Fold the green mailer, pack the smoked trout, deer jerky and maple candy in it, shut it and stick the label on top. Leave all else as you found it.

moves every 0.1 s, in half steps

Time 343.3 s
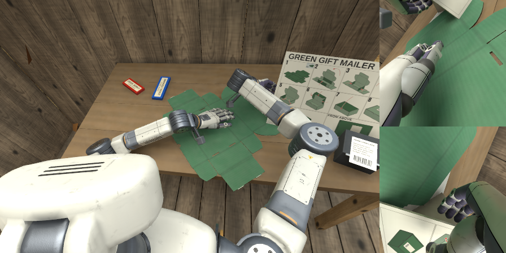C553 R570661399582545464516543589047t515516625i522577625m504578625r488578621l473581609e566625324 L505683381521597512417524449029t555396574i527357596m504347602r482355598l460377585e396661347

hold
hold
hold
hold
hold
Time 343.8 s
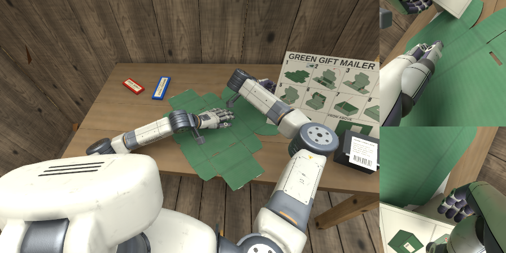C553 R570661399582545464516543589047t515516625i522577625m504578625r488578621l473581609e566625324 L505683381521597512417524449029t555396574i527357596m504347602r482355598l460377585e396661347

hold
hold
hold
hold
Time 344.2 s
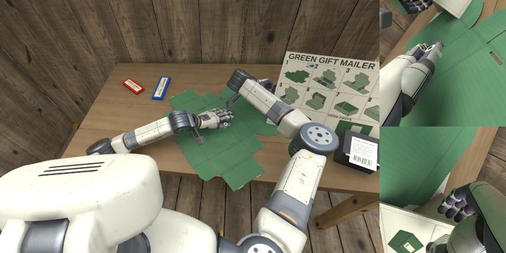C553 R570661399582545464516543589047t515516625i522577625m504578625r488578621l473581609e566625324 L505683381521597512417524449029t555396574i527357596m504347602r482355598l460377585e396661347

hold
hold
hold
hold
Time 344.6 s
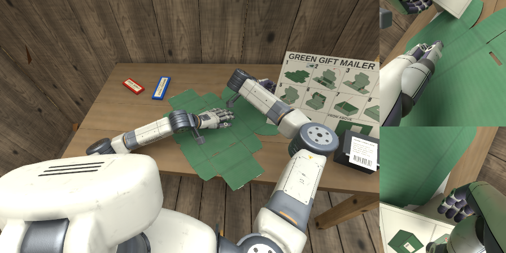C553 R570661399582545464516543589047t515516625i522577625m504578625r488578621l473581609e566625324 L505683381521597512417524449029t555396574i527357596m504347602r482355598l460377585e396661347

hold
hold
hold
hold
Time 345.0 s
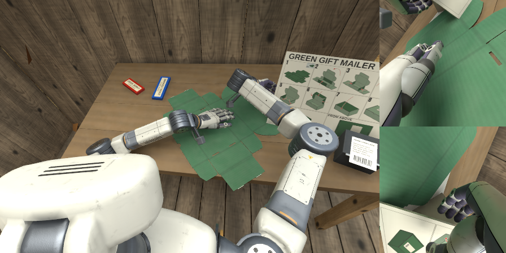C553 R570661399582545464516543589047t515516625i522577625m504578625r488578621l473581609e566625324 L505683381521597512417524449029t555396574i527357596m504347602r482355598l460377585e396661347

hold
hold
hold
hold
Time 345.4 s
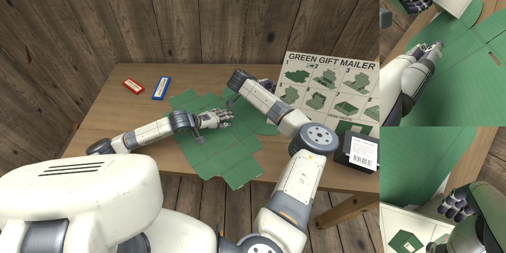C553 R570661399582545464516543589047t515516625i522577625m504578625r488578621l473581609e566625324 L505683381521597512417524449029t555396574i527357596m504347602r482355598l460377585e396661347

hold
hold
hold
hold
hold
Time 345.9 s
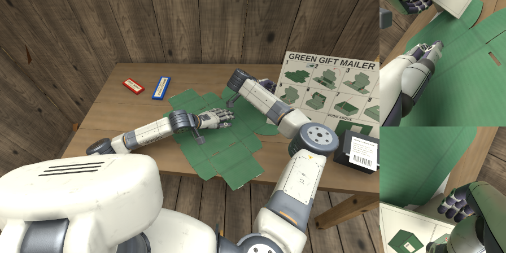C553 R570661399582545464516543589047t515516625i522577625m504578625r488578621l473581609e566625324 L505683381521597512417524449029t555396574i527357596m504347602r482355598l460377585e396661347

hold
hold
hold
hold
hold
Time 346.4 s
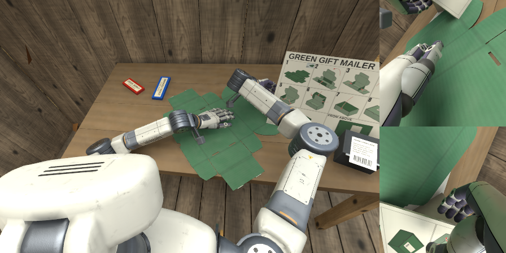C553 R570661399582545464516543589047t515516625i522577625m504578625r488578621l473581609e566625324 L505683381521597512417524449029t555396574i527357596m504347602r482355598l460377585e396661347

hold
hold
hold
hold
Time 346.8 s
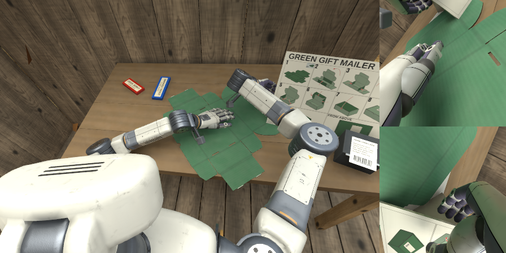C553 R570661399582545464516543589047t515516625i522577625m504578625r488578621l473581609e566625324 L505683381521597512417524449029t555396574i527357596m504347602r482355598l460377585e396661347

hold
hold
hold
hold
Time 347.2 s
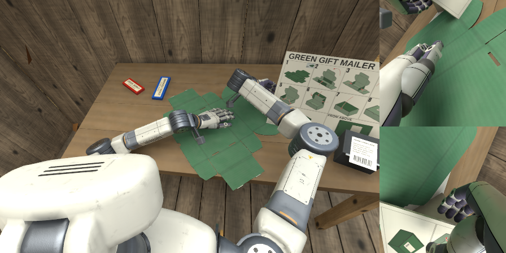C553 R570661399582545464516543589047t515516625i522577625m504578625r488578621l473581609e566625324 L505683381521597512417524449029t555396574i527357596m504347602r482355598l460377585e396661347

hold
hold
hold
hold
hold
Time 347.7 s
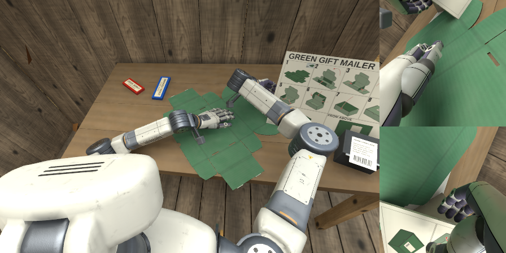C553 R570661399582545464516543589047t515516625i522577625m504578625r488578621l473581609e566625324 L505683381521597512417524449029t555396574i527357596m504347602r482355598l460377585e396661347

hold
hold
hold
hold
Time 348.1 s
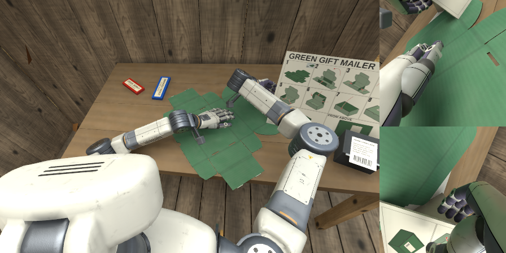C553 R570661399582545464516543589047t515516625i522577625m504578625r488578621l473581609e566625324 L505683381521597512417524449029t555396574i527357596m504347602r482355598l460377585e396661347

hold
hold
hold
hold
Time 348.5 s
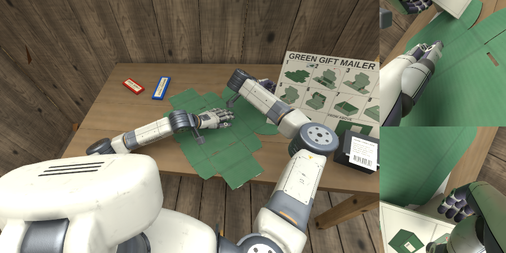C553 R570661399582545464516543589047t515516625i522577625m504578625r488578621l473581609e566625324 L505683381521597512417524449029t555396574i527357596m504347602r482355598l460377585e396661347

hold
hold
L499516513500502500500
L495530527500504500500
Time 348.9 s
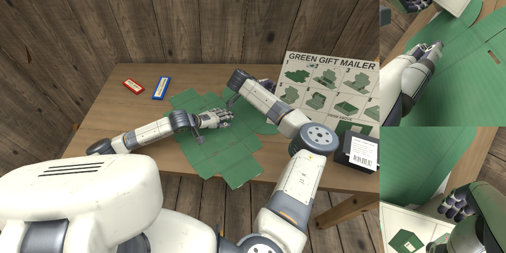C553 R570661399582545464516543589047t515516625i522577625m504578625r488578621l473581609e566625324 L505685383521597512417524450029t555396574i527357596m504347602r482355598l460377585e396661347

L494540529500506500500
L493538522e494502499
L497536512500502500500
L500530504
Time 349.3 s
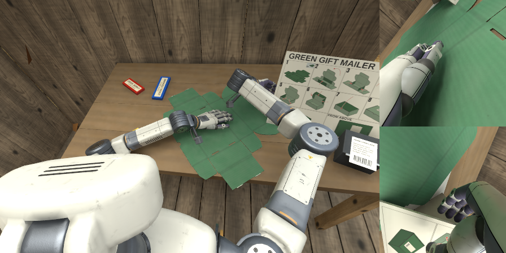C553 R570661399582545464516543589047t515516625i522577625m504578625r488578621l473581609e566625324 L504693387521597512415524452030t555396574i527357596m504346601r482355598l460377585e395662346

L505520496m500500501
L508512491i500501501m500501502
L511508490m501503503
L512506489i500499500m501502502
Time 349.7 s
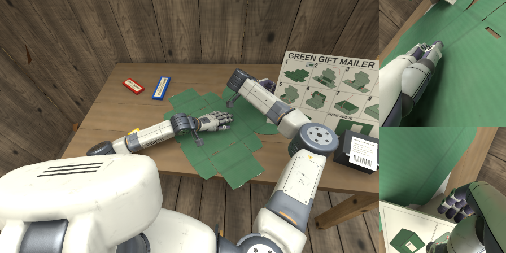C553 R570661399582545464516543589047t515516625i522577625m504578625r488578621l473581609e566625324 L506694386522597513416526452031t555396574i526357596m503345599r482355596l460377585e396663345

L508506491m501503504
Li501500501m502503504
Lm502505506r501501502
Li500502502r501502502
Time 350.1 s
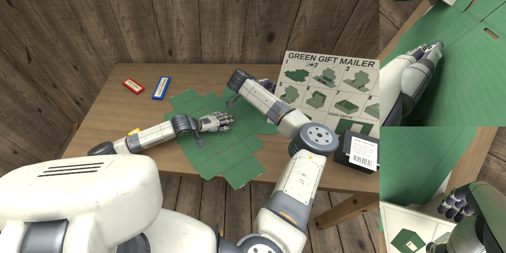C553 R570661399582545464516543589047t515516625i522577625m504578625r488578621l473581609e566625324 L507694385522597513416526452031t555396574i527355596m504345600r482354596l460377585e397664345

Lr501502503
Li500500499m502505506r500501502
Li500501501m502505506
Lm502506506r500502502
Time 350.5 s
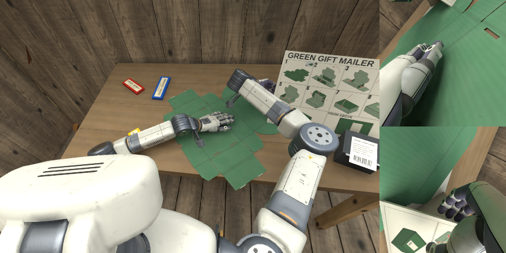C553 R570661399582545464516543589047t515516625i522577625m504578625r488578621l473581609e566625324 L507694385523597513416526452030t555396574i527356596m504345600r483355597l460377585e396664345

Lm502505506r500503503
Lm502506506r500501500
hold
Lm502505505r499499498
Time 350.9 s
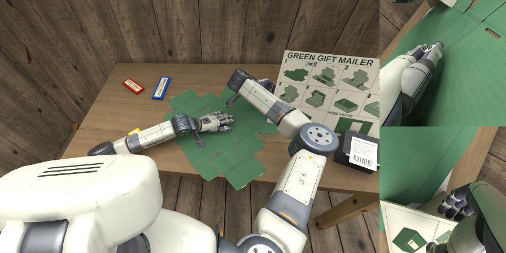C553 R570661399582545464516543589047t515516625i522577625m504578625r488578621l473581609e566625324 L507693385523596513416527453029t555396574i527357597m505347602r483356599l460377585e396664345

Lr499499498
Lr499499497
Lr499499497
Lr499499497
